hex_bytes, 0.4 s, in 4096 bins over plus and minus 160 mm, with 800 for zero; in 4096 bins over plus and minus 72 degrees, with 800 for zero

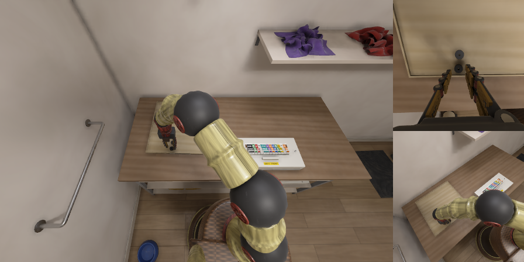R -163 874 454, 0 100 -1, 100 0 1, 39. Base. Camera 1758, 0 84 54, 100 0 0

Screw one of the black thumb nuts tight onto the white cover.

80080994880A80B7DCB54800800800
